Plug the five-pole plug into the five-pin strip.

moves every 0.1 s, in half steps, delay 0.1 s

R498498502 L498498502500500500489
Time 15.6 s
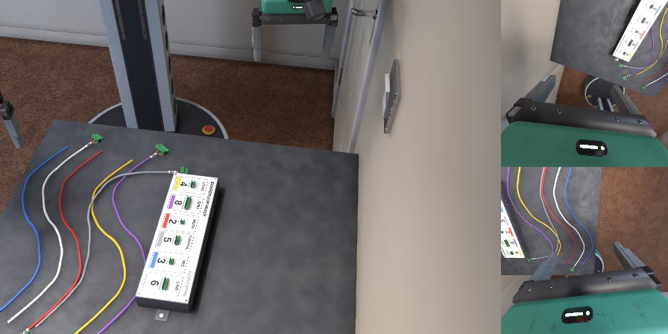C549 R388675412500600501400500496110e317618473 L524649443500600501400500495110e559631520

R494498503 L490502503502506498500
R488498502 L475510505505512495483e492494483
R484500502 L459520505509522491500e489486472
R482500502 L447528505512528487489e483480462
R482498502 L441532507514532486500e477482457
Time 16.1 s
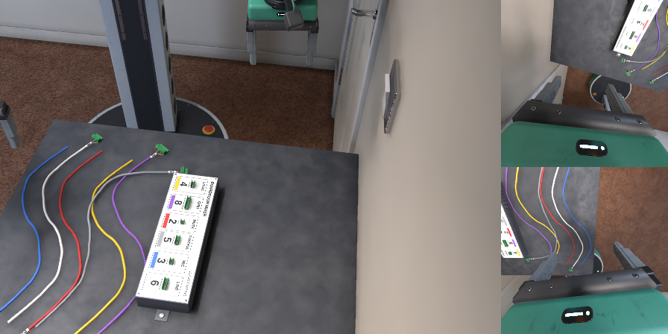C549 R386675412500600501400500496110e316618474 L518653444505600506400505507080e559629518

R484498502 L441534507514532486490e473482454
R484498502 L443534507516532488500e471484454
R484498502 L445536507516532488489e468486454
R484498502 L445538507514534486500e464490453
R483498504 L445538507514534486489e460492453
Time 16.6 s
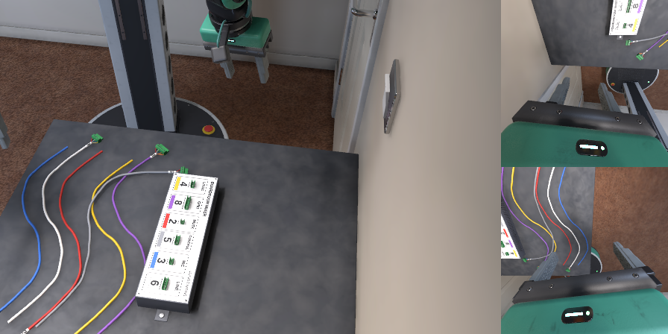C549 R382675412500600501400500496110e312617475 L502664445523596516410515540057e550624504

R484498502 L445538505514532488500e456492452
R484498502 L447538505514532488490e455490454
R484498502 L449542506514532488500e452484452
R484498502 L449544506514532486500e448476449
R484498502 L451542506514532486500e444470449
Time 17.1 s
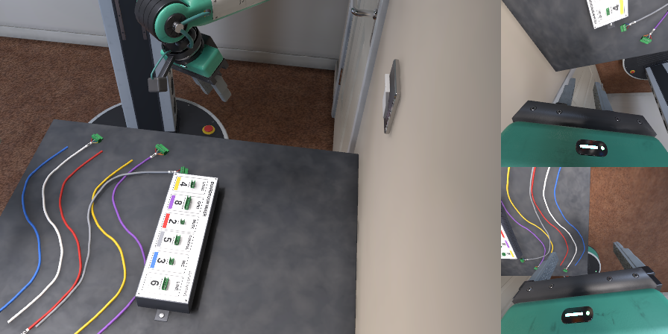C549 R378675412500600501400500496110e310617476 L489674445538590520426517565036e541622494

R484498502 L451544506514534488500e440472450
R486498502 L453546506514534488500e434468449
R486498502 L453546506514532488500e426472450
R484498502 L455546504516532488500e419476454
R484498502 L457548505516532488500e416482459
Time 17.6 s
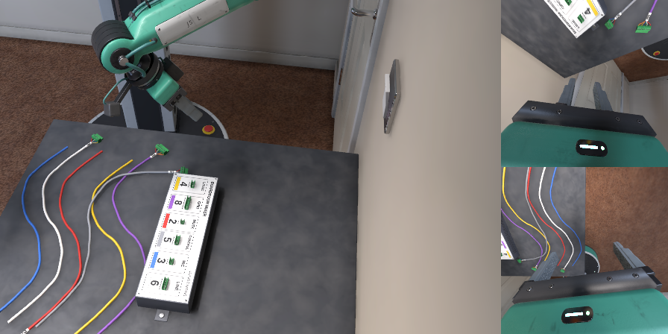C549 R374675412500600501400500496110e307617478 L476687446554582517451514586036e526613481

R486498502 L459548505514532488500e414492465
R486498502 L459550505514532488500
R486498502 L461552505514532488500
R486498502 L463554505514534488500
R488496500 L467550504512530487500
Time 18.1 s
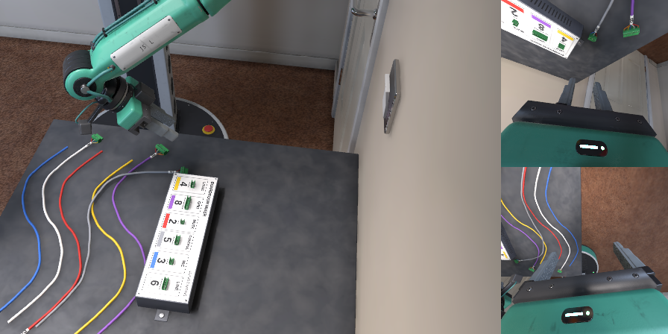C549 R370675412500600501400500496110e305617479 L465701446568573510480505598036e505614473

R488496502 L475540503509524491500
R490496503 L486526502507516495500
hold
R502498502
L502498502
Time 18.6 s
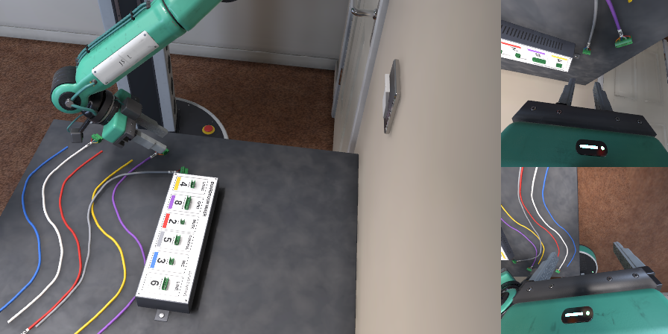C549 R367675412500600501400501496110e303616480 L461708446573568504496499600036e493620472

hold
hold
L501498504
R503496504
L503498504
hold
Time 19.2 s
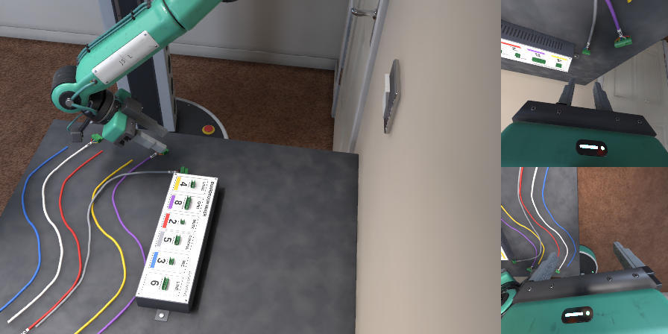C549 R367675412500600501400500496110e303617480 L461708447573568504496499600036e494620472

R502496502
hold
R502498502
R502510502e506514497 L502508502e494508497
R502526502e506532497 L502526502e494526497
R502542502e504546497 L502542502e494544499
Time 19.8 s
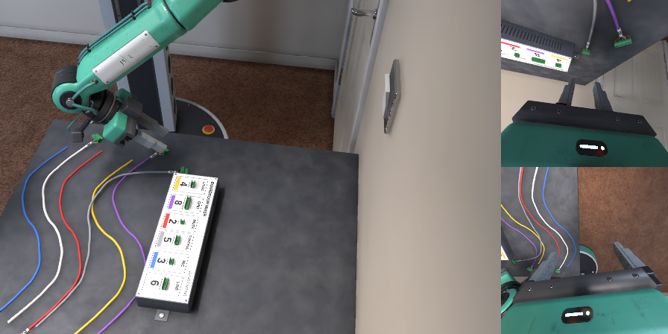C549 R367675412500600501400500496110e303617480 L461709447573568504496499600036e494621472

R502548502e506550497 L502550502e496552501
R502548502e506548499 L502550502e494552501
R502542502e504542497 L502542502e496546501
R502528502e504536497 L502528502e498536498
hold
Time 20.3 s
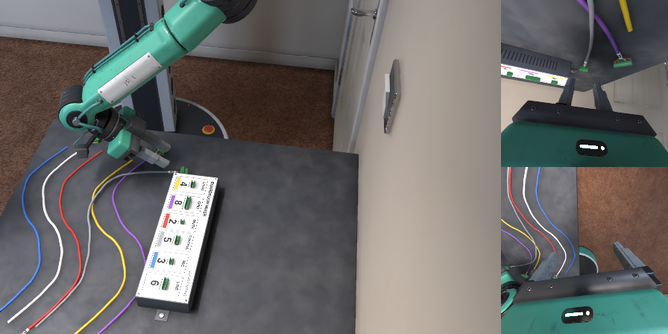C549 R367688412500600501400500496110e303629480 L461722447573568504495499600036e493633472

hold
hold
R501500504
hold
L504502500500500500491
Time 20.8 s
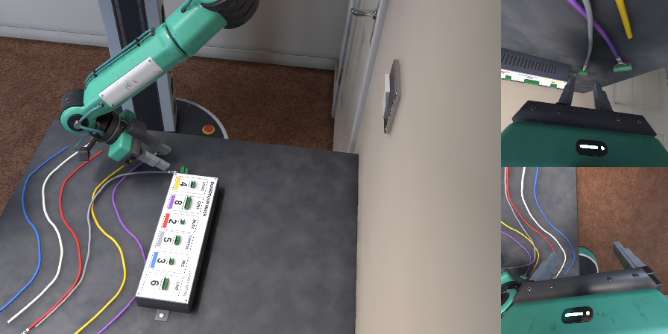C549 R367689412500600501400500496110e303631480 L461723447573568504496499600036e494634472

L512506501
L522512501
L528518500498502498500
L528522500
L524526499
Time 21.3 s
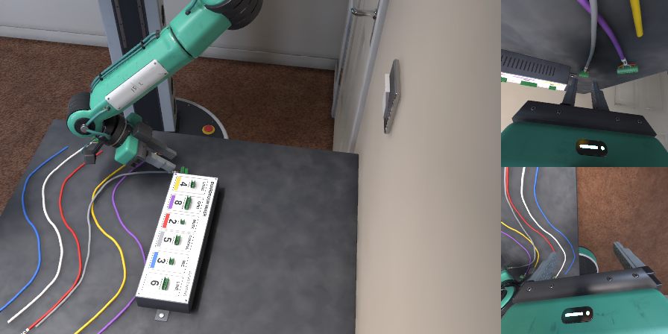C549 R367690412500600501400500496110e303631480 L465726446574567503496500600027e495636473

L520526499
L514520502
L508512501
hold
L500500502
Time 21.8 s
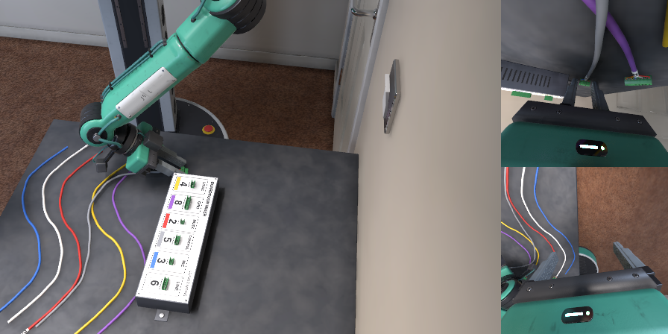C549 R367690412500600501400500496110e303631480 L469732446574567503496500600027e497639474

L500500502500502500473
hold
hold
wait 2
L502498502498500500500
hold
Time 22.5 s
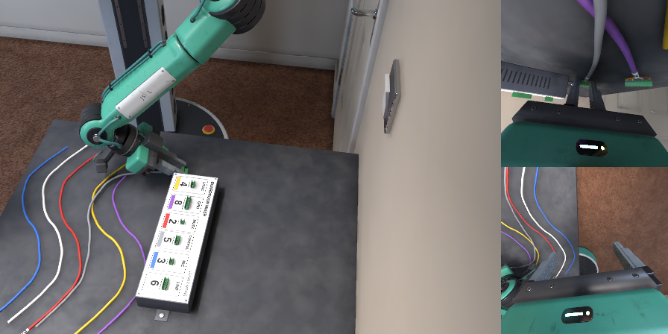C549 R367690412500600501400500496110e303631480 L469732446574567502497500600019e496639474

hold
hold
L501494504494496501500
L501490504486492502500
L501484504475486505500
L501480506469484506500
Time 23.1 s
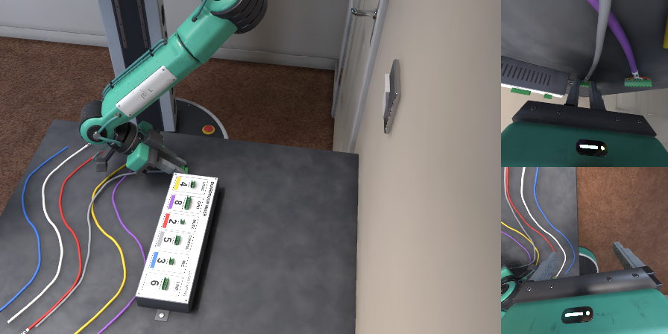C549 R367690412500600501400500496110e303631480 L469731446574568500493507599019e499638474

L503476504467482508500
L504476502467480508500e522486501
L502476500467478508500e518486500
L502476498467478508500e520490502
L500476496468478510500e520492502
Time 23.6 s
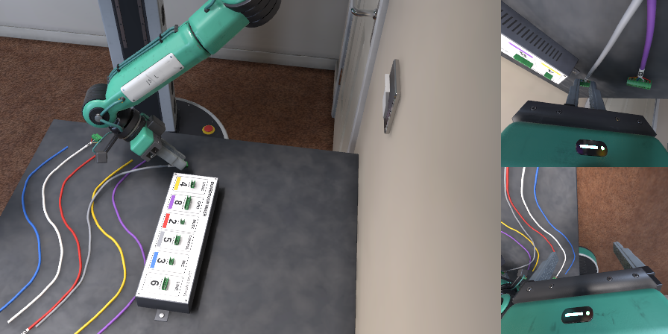C549 R367690412500600501400500496110e303631480 L469725447570571492477533591019e504635475

L501476492470478510500
L501476490470478510500
L501478488469476508500
L502480484469476508500
L502480482470476510500
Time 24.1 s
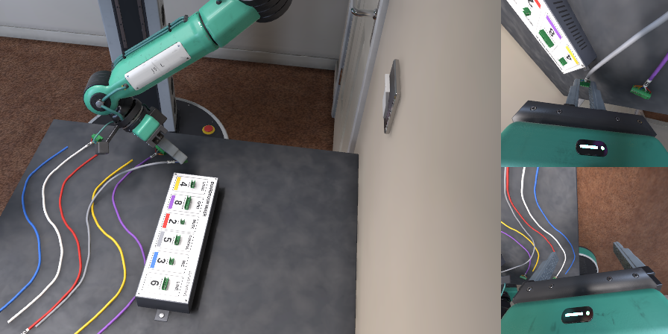C549 R367690412500600501400500496110e303632480 L469719444567573485454556569019e510633476

L502480480470476510500
L501482478470474510500
L501484476472474511500
L501484476472474511500
L501486474472474511500e500500500
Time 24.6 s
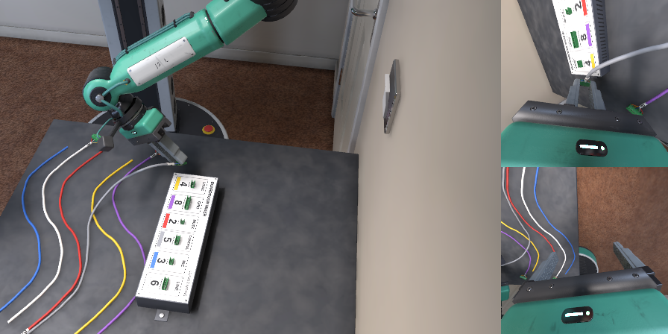C549 R367690412500600501400500496110e303632480 L470715437564574481435566539019e513633477

L499486474472474511500e498500500
L500486472472472511500e496502500
L500488472472472511500
L500490470474474511500
L500492470474474511500
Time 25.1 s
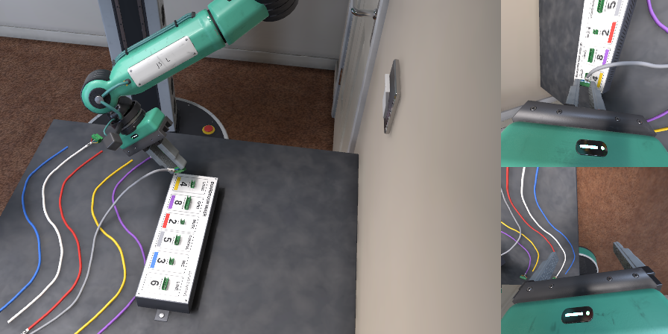C549 R367690412500600501400500496110e303631480 L470712430563575478425565508019e513633477

L502492468474472511500
L500492466475472509500
L500492466475470509500
L500494466474470511500
L502496466474472511500
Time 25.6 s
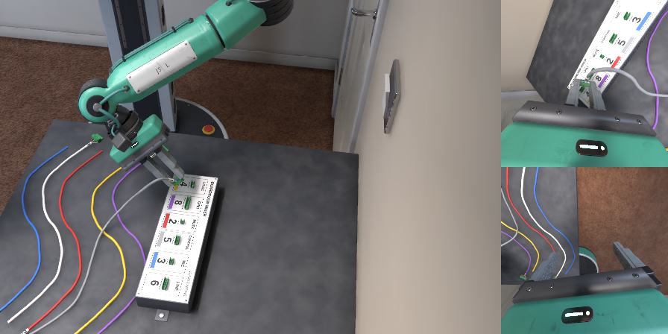C549 R367690412500600501400500496110e303631480 L469710421562575477422556473019e511636477

L500496466475472509500e478506495
L500496466477470509500e474508495
L499496464476470511500e472510495
L500500466477470509500e472512497
L500502468477470509500e470512496
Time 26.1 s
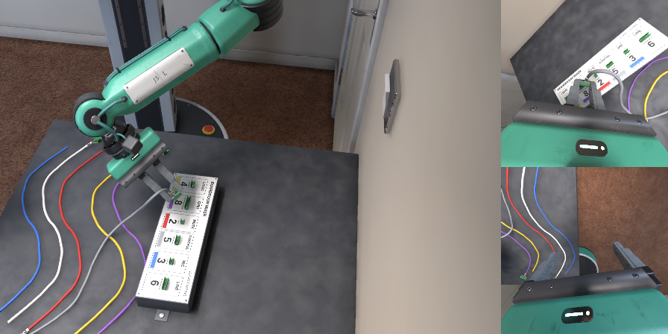C549 R367690412500600501400500496110e303631480 L470710411562575478430540441019e507638476

L500502468477468509500e466512496
L500502466477468507500
L500504468477470507500
L500506470479468507500
L501508472479466505500
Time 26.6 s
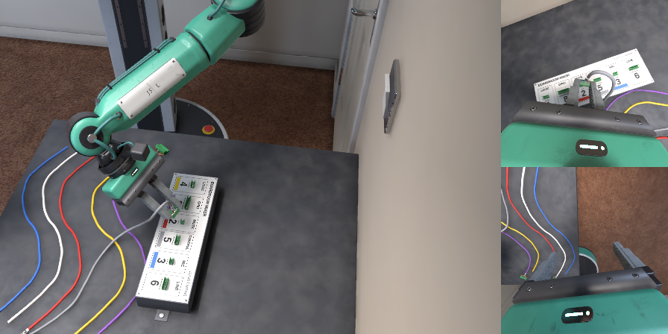C549 R367690412500600501400500496110e303631480 L470711402563575480449521417019e498641475

L499512474479466503500
L499516480481466504500
L500514484483468504500
L501512492488476502500
L502508498492484501500
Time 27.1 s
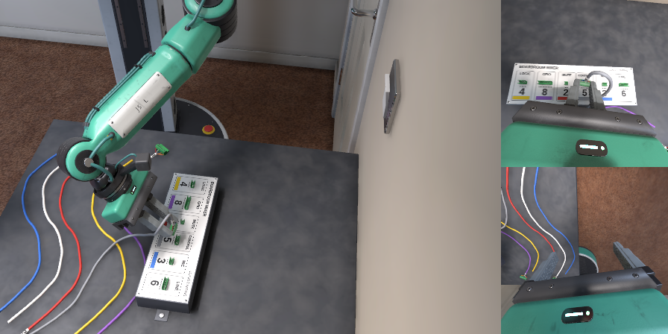C549 R367690412500600501400500496110e303631480 L470715395566575488477504403019e484645475

L502504500494490501500
hold
L502498502
L502498502500500500500
hold
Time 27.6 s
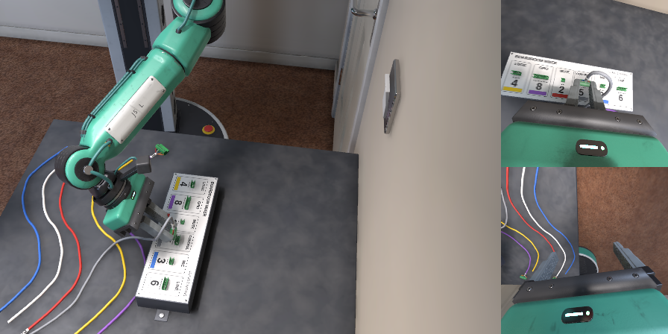C549 R367690412500600501400500496110e303631480 L469717394566574490485500401019e480646475

L501498504
L503498504
L507504505
L509508507
L507512507
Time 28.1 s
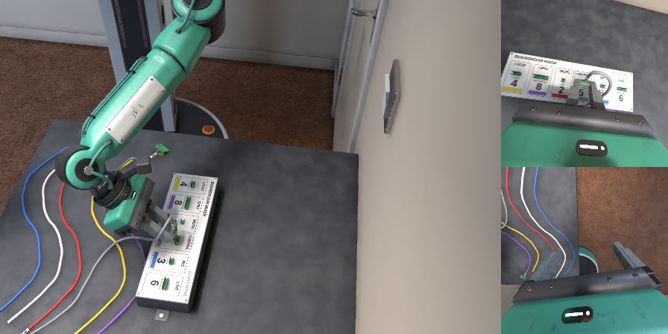C549 R367690412500600501400500496110e303631480 L470717394566574490485500401019e480646475

L503510504
L504512502
L506512503
L505510505
hold
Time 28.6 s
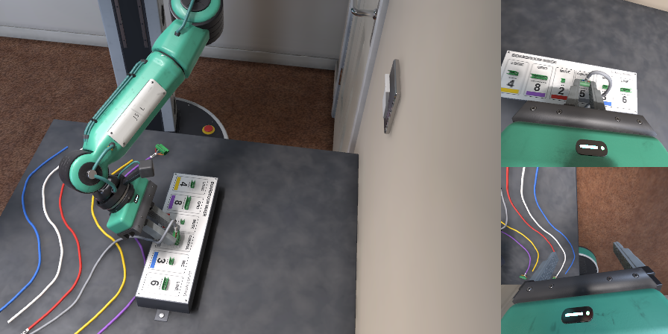C549 R367689412500600501400500496110e303631480 L470720395567574490486500401019e479647476

hold
L506512503
L506516503
L506520503
L506524503
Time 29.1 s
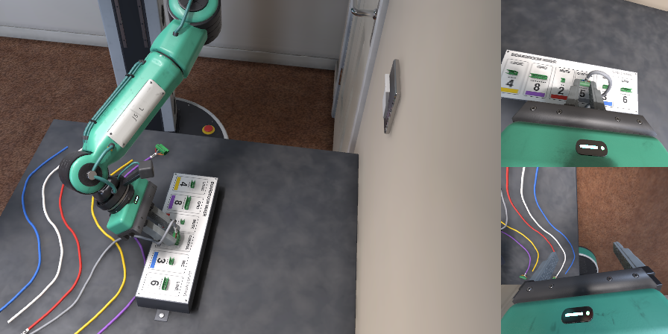C549 R367689412500600501400500496110e303631480 L470720395567574490486500401019e477648476

L508520503
hold
L505510505
L503502504
L503498504
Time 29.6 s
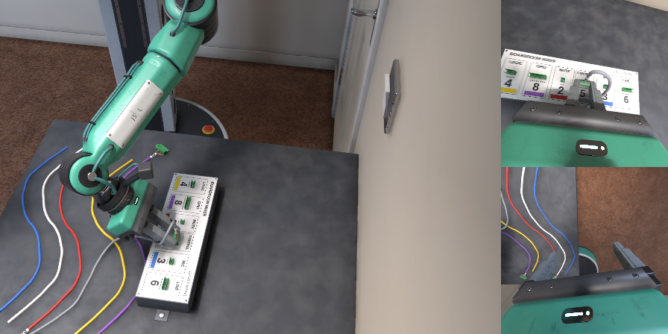C549 R367690412500600501400500496110e303632480 L470721395567573490486500401019e477648476

L503494504
hold
hold
hold
hold
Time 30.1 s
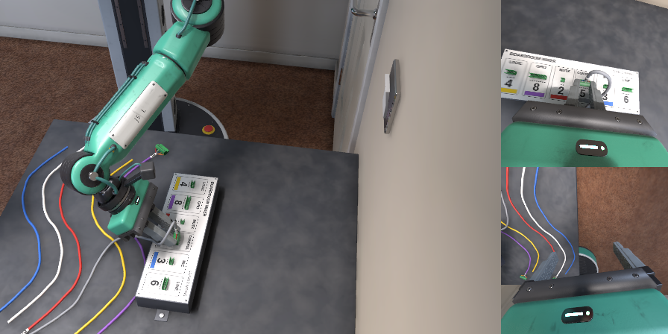C549 R367690412500600501400500496110e303631480 L470721395566575490485500401019e480648476

L501496504500498498521
L500494504500498498531
L489486507500500500500
L479470507e493482493
L463442509
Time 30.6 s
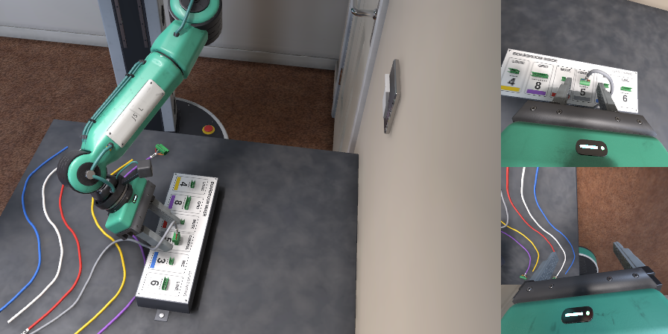C549 R367690412500600501400500496110e303631480 L469719395566574491486500401050e479647476

L448418512
L442406515
L446408513
L454422510
L467442510
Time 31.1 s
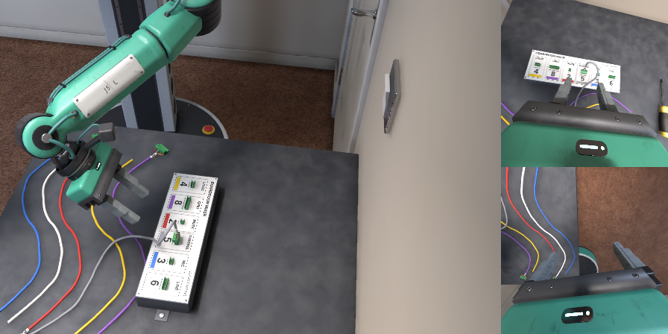C549 R367690412500600501400500496110e303631480 L455698397566574490486500401050e479639472

L483468506
hold
hold
hold
hold
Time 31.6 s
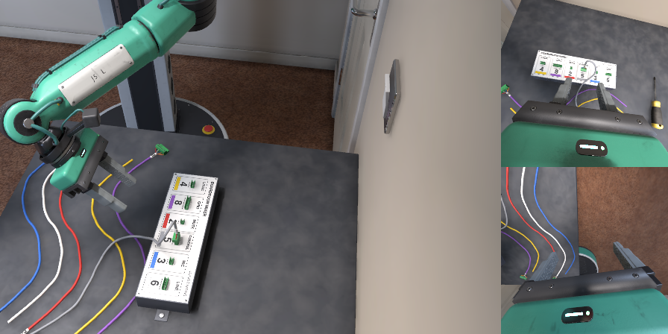C549 R367690412500600501400500496110e303631480 L452692397566574491486500401050e476635471

hold
hold
hold
hold
hold
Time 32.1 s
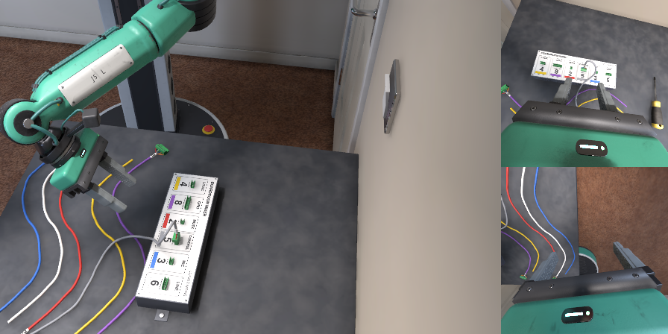C549 R367690412500600501400500496110e303631480 L452693397566574491486500401050e476635471

hold
hold
hold
hold
hold
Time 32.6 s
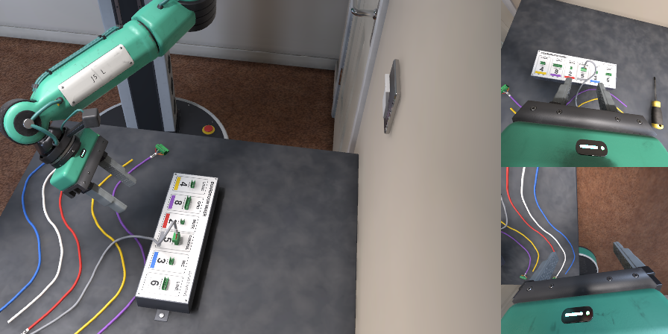C549 R367690412500600501400500496110e303631480 L452693397566574491486500401050e476635471

done
